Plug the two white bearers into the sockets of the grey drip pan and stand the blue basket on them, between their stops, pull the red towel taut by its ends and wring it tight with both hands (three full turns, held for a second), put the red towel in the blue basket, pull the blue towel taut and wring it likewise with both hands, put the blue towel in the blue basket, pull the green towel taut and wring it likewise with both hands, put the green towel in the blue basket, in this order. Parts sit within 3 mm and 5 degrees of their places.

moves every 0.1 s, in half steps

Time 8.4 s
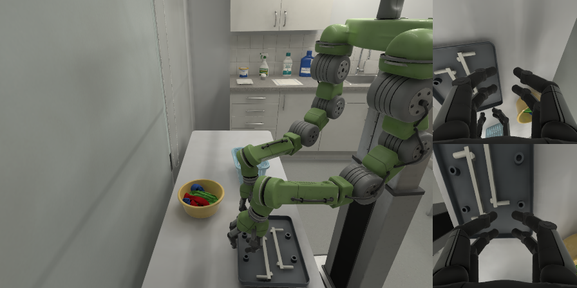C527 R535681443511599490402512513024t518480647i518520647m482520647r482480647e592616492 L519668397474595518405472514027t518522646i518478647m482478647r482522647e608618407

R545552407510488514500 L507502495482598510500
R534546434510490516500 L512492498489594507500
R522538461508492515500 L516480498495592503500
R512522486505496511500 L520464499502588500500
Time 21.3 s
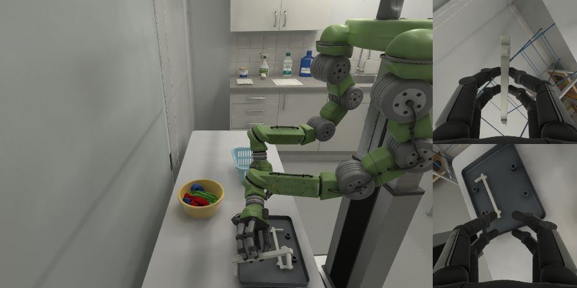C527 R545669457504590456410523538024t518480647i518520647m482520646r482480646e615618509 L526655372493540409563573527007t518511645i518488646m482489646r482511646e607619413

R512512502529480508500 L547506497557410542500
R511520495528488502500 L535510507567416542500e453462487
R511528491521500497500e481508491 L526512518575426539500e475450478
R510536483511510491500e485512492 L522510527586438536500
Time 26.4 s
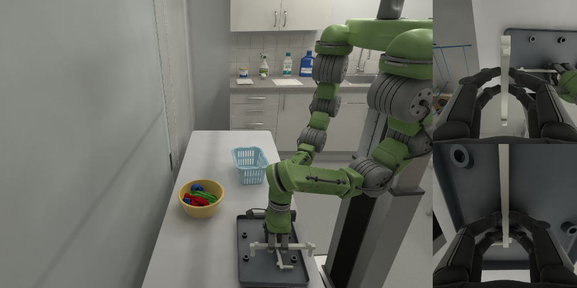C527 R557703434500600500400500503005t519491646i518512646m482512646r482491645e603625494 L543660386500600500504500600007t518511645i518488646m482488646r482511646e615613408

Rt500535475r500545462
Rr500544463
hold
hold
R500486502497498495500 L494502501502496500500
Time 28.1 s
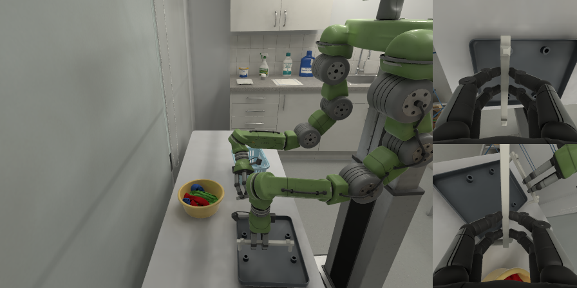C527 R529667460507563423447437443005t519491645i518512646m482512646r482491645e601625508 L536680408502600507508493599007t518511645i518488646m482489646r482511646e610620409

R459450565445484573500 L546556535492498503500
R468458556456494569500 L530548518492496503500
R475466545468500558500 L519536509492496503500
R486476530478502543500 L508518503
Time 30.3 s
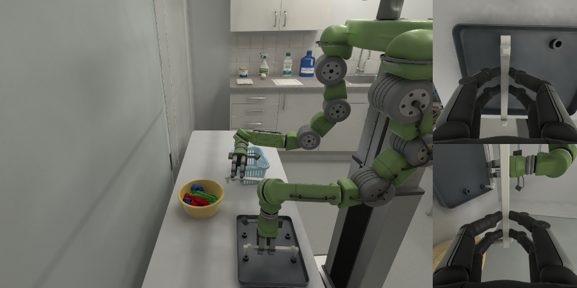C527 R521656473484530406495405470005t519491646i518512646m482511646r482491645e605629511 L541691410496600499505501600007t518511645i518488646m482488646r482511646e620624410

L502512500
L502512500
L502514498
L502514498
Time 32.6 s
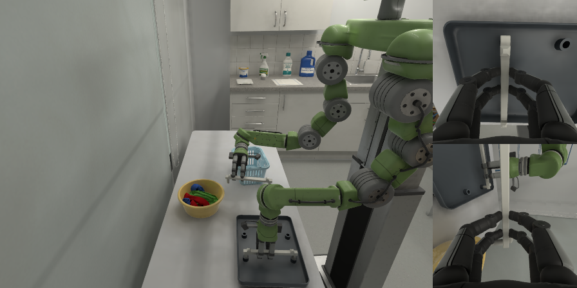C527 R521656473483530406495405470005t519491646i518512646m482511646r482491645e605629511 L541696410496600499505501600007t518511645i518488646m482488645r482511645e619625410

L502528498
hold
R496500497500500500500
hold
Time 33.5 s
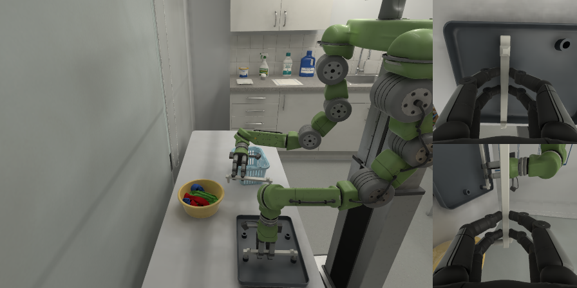C527 R522656473483530406495405470005t519491646i518512646m482511646r482491645e605629511 L541696410495600499505501600006t518510645i518488646m482488645r482511645e619626410

hold
hold
L502518498
L502504498
L500500500
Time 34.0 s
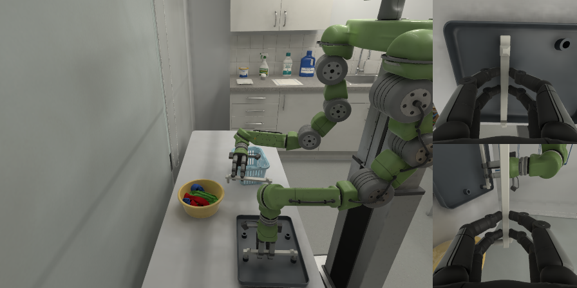C527 R521656473483530406495405470005t519491646i518512646m482511646r482491645e605629511 L541696410496600499505501600007t518510645i518488646m482488645r482511645e619625410

L500500500
L500498500
L500494500
L500492500
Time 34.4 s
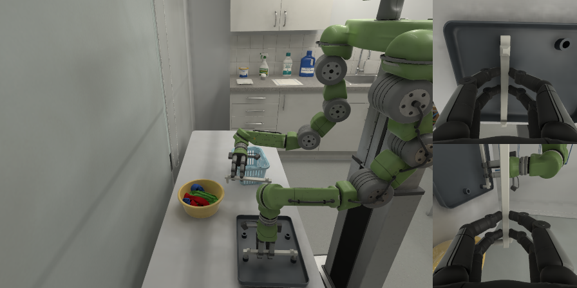C527 R521656473483530406495405470005t519491646i518512646m482511646r482491645e605629511 L541696410497600499505501600007t518511645i518488646m482488645r482511645e619625410

L500492500
hold
hold
hold
hold
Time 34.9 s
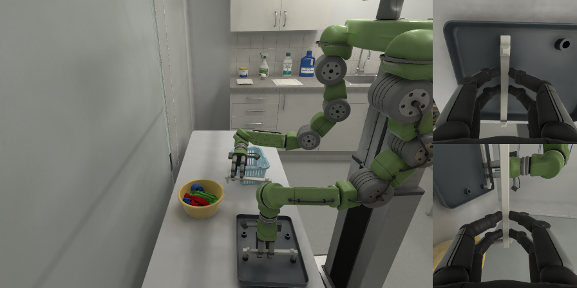C527 R521656473483530406495405470005t519491646i518512646m482511646r482491645e605629511 L540695410497600499505501600007t518511645i518488646m482488645r482511645e620625410

hold
L502504500
L502510500
L502510500
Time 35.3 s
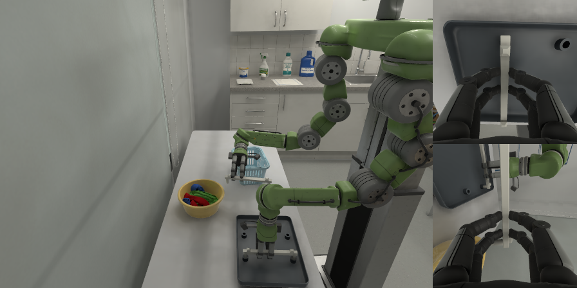C527 R521656473483530406495405470005t519491646i518512646m482511646r482491645e605629511 L540696410496600499505501600007t518511645i518488646m482488645r482511645e619625410

L502506500
hold
L504506499
hold
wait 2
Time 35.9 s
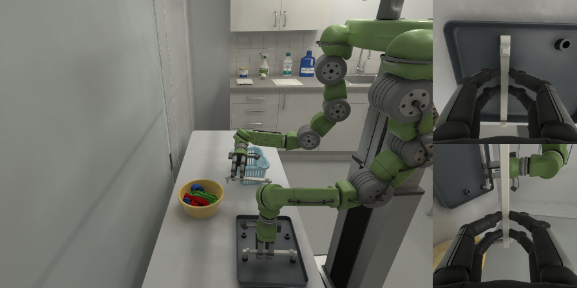C527 R521656473483530406495405470005t519491646i518512646m482511646r482491645e605629511 L540696410496600499505501600007t518511645i518488646m482488645r482511645e619625410

hold
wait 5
R502510468 Lt500472483i500542471m500541471r500460472
R505522434498500498500 Lt500489495i500518492m500518492r500482492
R507532410 L504504499t500501500i500500501m500500501r500500501
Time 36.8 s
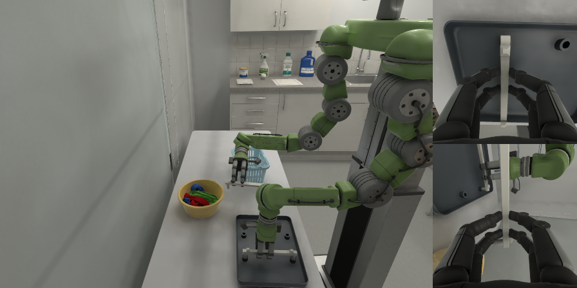C527 R521659464484530406494404471005t519491646i518512646m482511646r482491645e606629510 L540696410496600499505501600008t518511645i518487646m482488646r482511645e619625410

R508536402 L504500499t500501500i500499500m500499500r500501500
R509534406502502502500 L504492499t500501500i500499500m500499500r500501500
R509528422 L504480501t500501499i500499499m500499499r500501499
R508516455502502502500t499533479i500450455m500452459r500544465 L504462501t500505499i500495499m500495499r500505499
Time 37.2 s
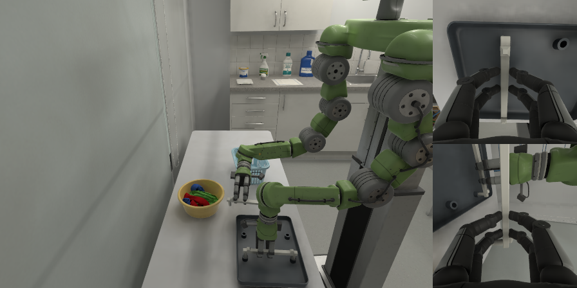C527 R522666446483530406495405470005t519491646i518512646m482511646r482491645e608631509 L540693410496600499505501600013t518514645i518485647m482485646r482514646e620625410

R506504485 L504450501500498500500t500508501i500492500m500493500r500507500
L502456502504484503500t500506501i500493500
L497466506509464505500t500503501i500496500r500504501
L493462509517438506500t500501501i500499500
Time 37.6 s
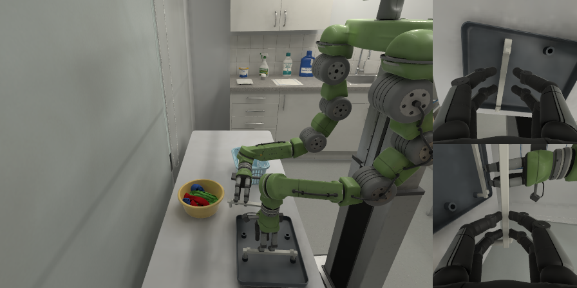C527 R522666446483530406495405470005t518491646i518511646m482511646r482491645e609631508 L540684411493600503487496599026t518521646i518478646m482479646r482521646e621623410

L490454515523416507500
L488450525530402504500
L489454537535396497500
L489460549540396487500
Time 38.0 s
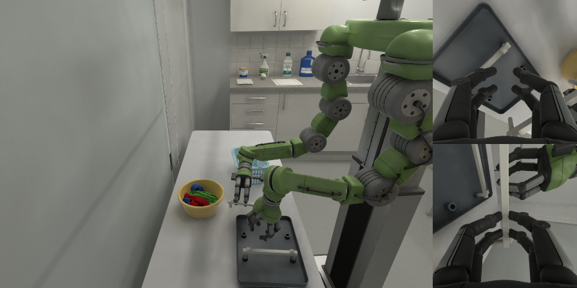C527 R522666446483531406495405470005t518491646i518511646m482511646r482491645e609631508 L537674418485597518425477562027t518521647i518478646m482479646r482521646e623624410

L490466557542398478500
L492470555541398469500
L495472550538398463500
L500472542530400458500
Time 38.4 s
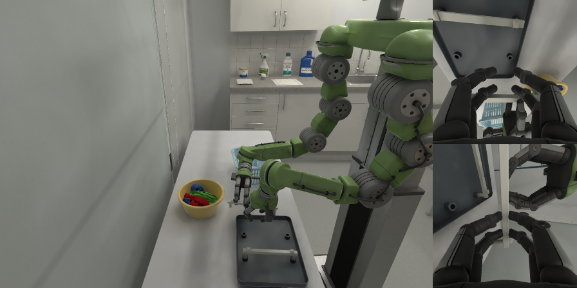C527 R522667446483531406495405470005t518491646i518511646m482511646r482491645e608631508 L535668428487593533401487497027t518521647i518478646m482479646r482521646e619625410

L505470535523402451500
L506468527515402448500
Rt500534478i500452458m500453459r500545463 L507464525508402447500m500498501
L508468517497406447500
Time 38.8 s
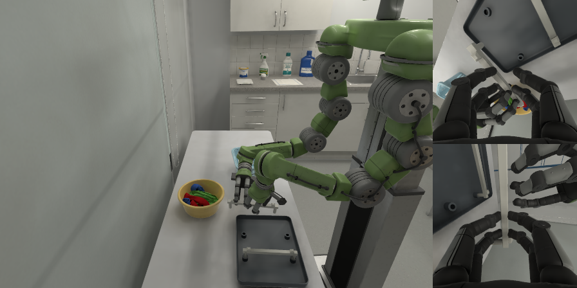C527 R522667446483530406495405470005t518490646i518510645m482510645r482490646e608631508 L537661435497593537438527427027t518521647i518478646m482479646r482521646e614625410

L508470513491414450500
L507478509489434462500
Rm500454461 L505484507491456477500
L504490503495478489500
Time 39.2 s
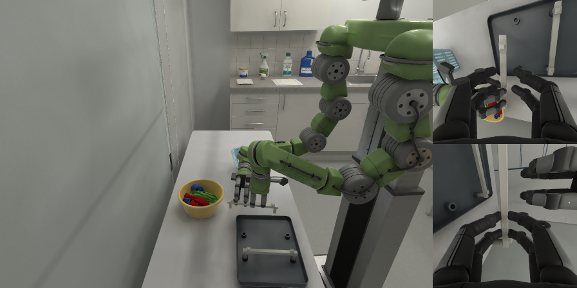C527 R522667446483530406495405470005t518490646i518510645m482510645r482490646e609631508 L538657437504595531479531407027t518521647i518478646m482478647r482521646e608622411

L502496500499492496500
hold
hold
hold
hold
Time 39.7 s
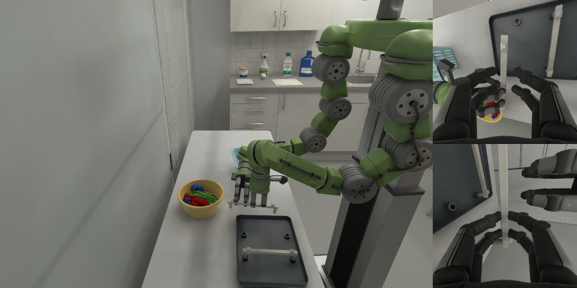C527 R522667446483531406495405470005t518490646i518510645m482511645r482490646e609631508 L538656437505595530483531406027t518521647i518478646m482478647r482521646e607622411

L505514509
L506530515498502502500
L506534515496502501500
L506528515
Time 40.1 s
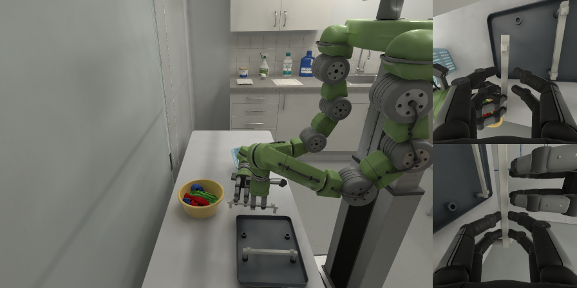C527 R522667446483531406495405470005t518490646i518510645m482511645r482490646e609631508 L538661439505596529482529406027t518521647i518478646m482478647r482521646e608624412

L507524511
L505518509498500502500
hold
hold
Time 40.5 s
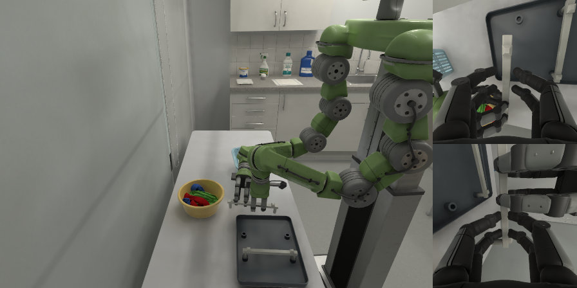C527 R522667446483530406495405470005t518490646i518510645m482511645r482490646e609631508 L539665441505596527482528406027t518521647i518478646m482478647r482521646e609626412

hold
Rt501535477i500452459r500546462
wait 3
Lt500495500i500504500m500505500r500496500
L502500498
Lt500494500i500504500m500505500r500496500
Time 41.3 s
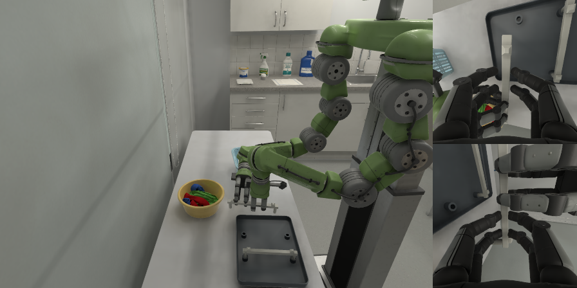C527 R522667446483530406495405470005t519490646i518511645m482510645r482490646e609631508 L539666441505596527482528406020t518517647i518481646m482482647r482518646e609626412

Lt500495500i500504500m500505500r500496500
L502498500t500495500i500504500m500505500r500496500
Lt500499500i500504500m500505500r500496500
Li500504500m500505500r500496500
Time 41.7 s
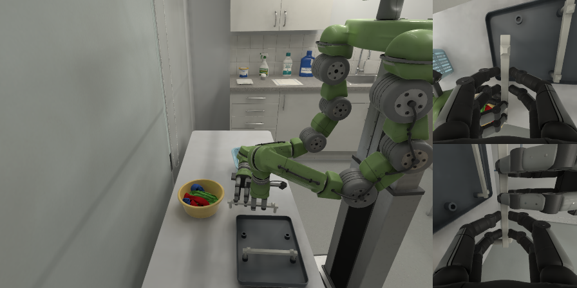C527 R522667446483530406495405470005t519490646i518511645m482510645r482490646e609631508 L539665441505596527482528406013t518514647i518485646m482486647r482515646e609626412

Li500504500m500501500r500501500
Li500505500
Lt500497499i500501500m500503499r500497499
Lt500483492i500520490m500523488r500476489
Lt500469483i500537475m500541473r500459474
Lt500462474i500547460m500549459r500450460
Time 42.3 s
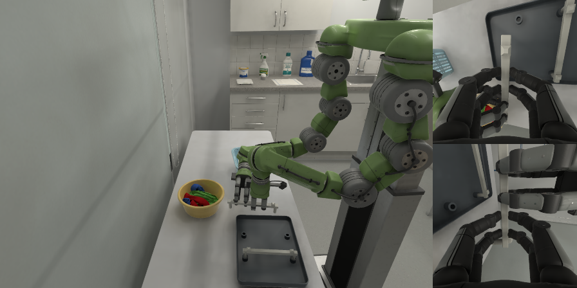C527 R522666446483530406495405470005t519490646i518511645m482510645r482490646e609631508 L539665441505596527482528406009t518513646i518488646m482489646r482513646e609626412

Lt500464475i500547461r500452461
Li500546462r500453462
Lt500465476
Ri500452460r500546461
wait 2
Rt500519490i500471484m500473484r500528484
Rt500499500i500499500m500499500r500501500
Ri500501500m500501500r500499500
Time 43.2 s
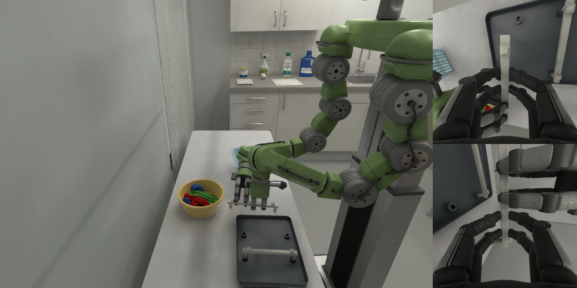C527 R522666446483530406495405470008t519488647i518512646m482512646r482488647e608631508 L539666441505596527482528406007t519511646i518489645m482489646r482512646e609626412

Rt500499500i500501500m500501500r500499500
Rt500499499i500501499m500501499r500499499
Rt500498499i500501499m500501499r500499499
Rt500492500i500507500m500507500r500493500
Ri500508501m500509501
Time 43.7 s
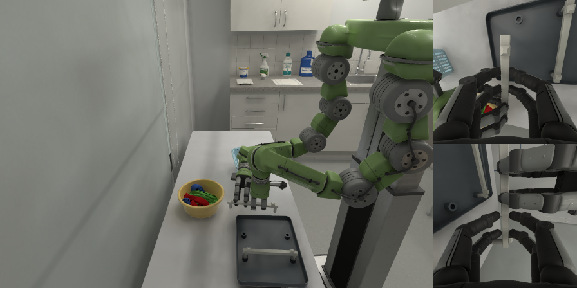C527 R522667446483530406495405470018t519483646i518517646m482516645r482484646e609631508 L539665441505596527482528406007t519511646i518489645m482489646r482512645e609626412

Ri500506501m500506501
Rt500499500i500502500m500502501
R505496507503494506500
R512492516508486517500i500499500
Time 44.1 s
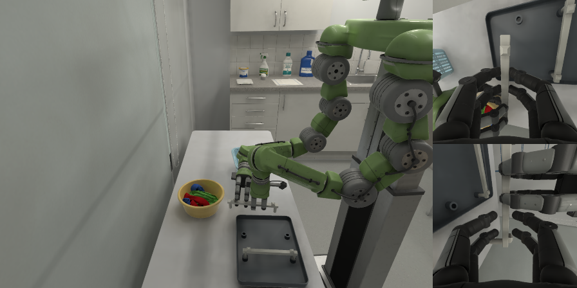C527 R523666446484531406497405469025t519480646i518520646m482521646r482480646e608631508 L539665441505596527482528406007t519511646i518489645m482489646r482512645e609626412

R524484530515474534500
R539480542525460550500
R548478549532448563500
R556482550535440570500 L498496498500500500500
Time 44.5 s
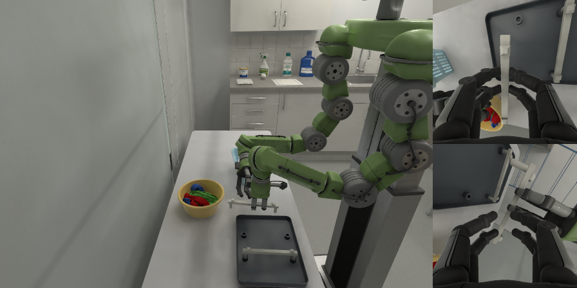C527 R531663456498545411545421458022t519480646i518518646m482520647r482480646e609630509 L539665441504596527482528406007t519511646i518489645m482489646r482512645e610626412

R551484552534438571500i500504501 L508512497494498499500
R545488553537434570500 L527540494484494502500
R541492556537432570500i500501500 L546564488473488504500
R537494556535430570500 L561578482469484506500
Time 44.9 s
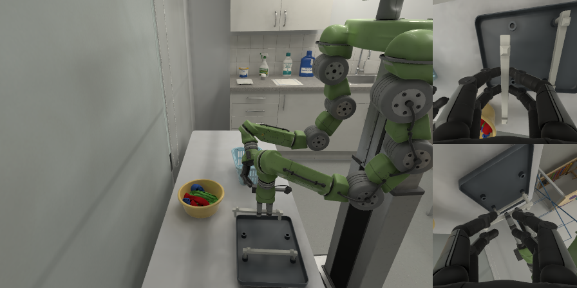C527 R540661468506569427592467477024t519480646i518520646m482520647r482480646e612629509 L545675439502599514487514402007t519511646i518489645m482489646r482512645e616628411

R531496553531430565500 L561580486471484506500
R523500550528432558500 L549576493477490505500
R514502542524442548500 L531556498488494502500
R510502530520456533500 L512526500
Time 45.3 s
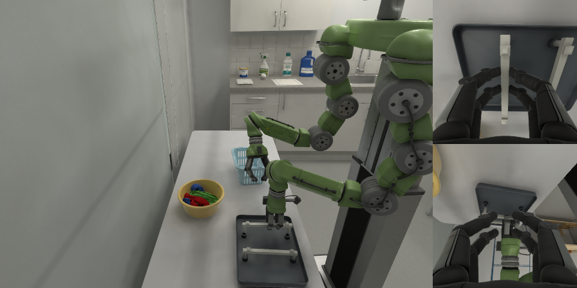C527 R544662477505582443599504515024t519480646i518520646m482520647r482480646e615629509 L554689437499600500494500400007t519511646i518489645m482489646r482512645e626631408

R506502517511472520500 L502504500
hold
R502500502
hold
hold
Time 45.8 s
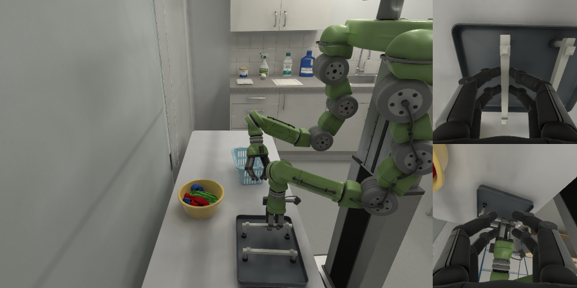C527 R545662480505585448596511527024t519480646i518520646m482520647r482480646e616629509 L554689437499600500494500400007t519511646i518489645m482489646r482512645e626631408

L500504502498502500500
R502498498502500500500 L496510501t500466477i500547461
L498512502
R502500500500500500500 L500510500
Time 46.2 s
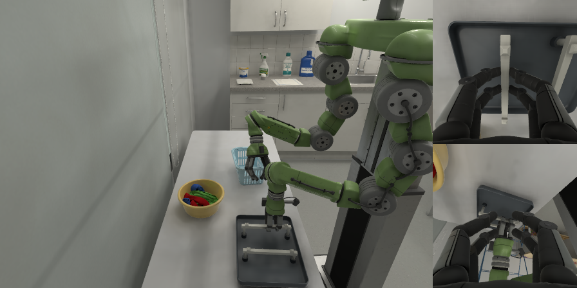C527 R545662480505586449596511527024t519480646i518520646m482520647r482480646e616629509 L553691437499600499493499400007t519511646i518489645m482489646r482512645e625632408

R502500500 L502510500
L502512498
L502514498
L500514498
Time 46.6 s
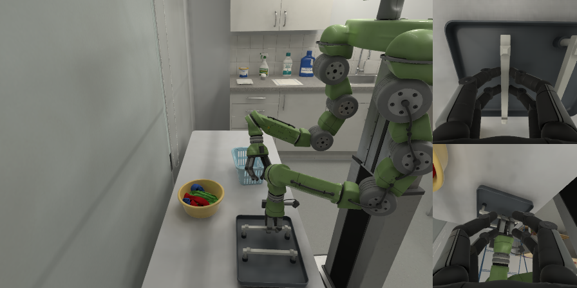C527 R545662480505586449596511527024t519480646i518520646m482520647r482480646e616629509 L553694437499600499493499400007t519511646i518489645m482489646r482512645e625632408

L500514500
L502512498
L502512498
L502510498
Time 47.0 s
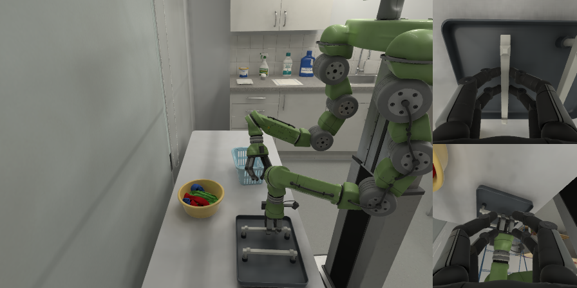C527 R545662480505586449596511527024t519480646i518520646m482520647r482480646e616629509 L553696437499600500493499400007t519511646i518489645m482489646r482512645e625632408

L502512498
hold
L502512498
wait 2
L502506498
L502502500
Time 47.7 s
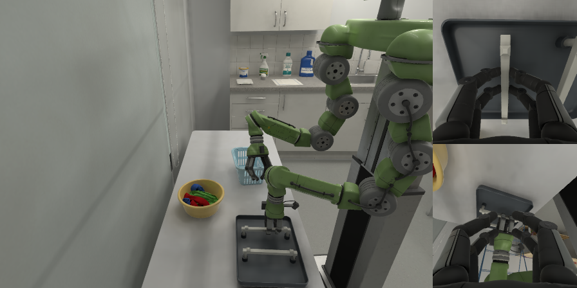C527 R545662480505586449596511527024t519480646i518520646m482520647r482480646e616629509 L553696437499600499493499400007t519511646i518489645m482489646r482512645e625632408

L502500500
L502498500
L502496500
L502494500
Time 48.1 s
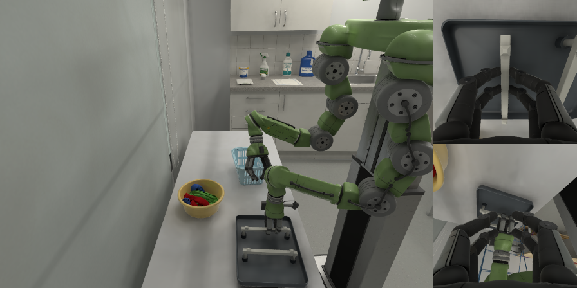C527 R545662480505586449596511527024t519480646i518520646m482520647r482480646e616629509 L553695437499600499493499400007t519511646i518489645m482489646r482512645e625632408

L502492500
L502490500
hold
hold
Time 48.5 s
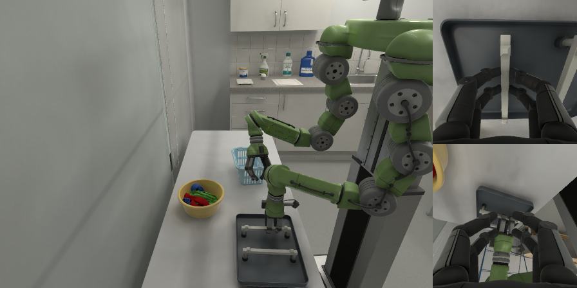C527 R545662480505586449596511527024t519480646i518520646m482520647r482480646e616629509 L553694437499600500493499400007t519511646i518489645m482489646r482512645e625632408

hold
L500504500
L500508500
L502508500
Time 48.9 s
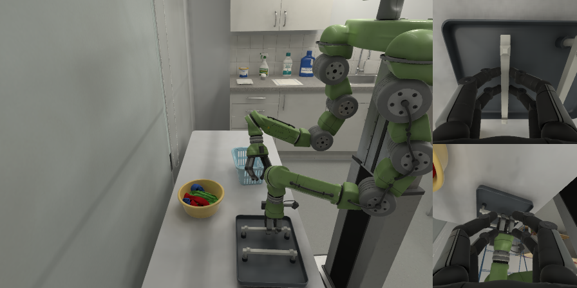C527 R545662480505586449596511527024t519480646i518520646m482520647r482480646e616629509 L553695437499600500493499400007t519511646i518489645m482489646r482512645e625632408

L502506498
hold
hold
hold
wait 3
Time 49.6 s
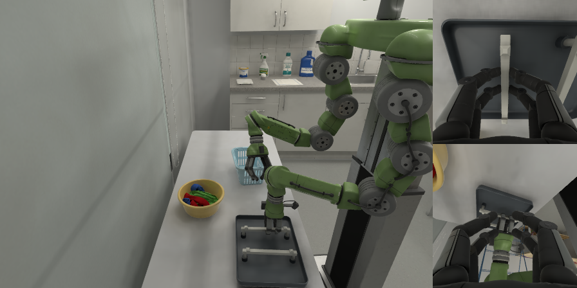C527 R545662480505586449596511527024t519480646i518520646m482520647r482480646e616629509 L553695437499600499493499400007t519511646i518489645m482489646r482512645e625632408

hold
hold
hold
hold
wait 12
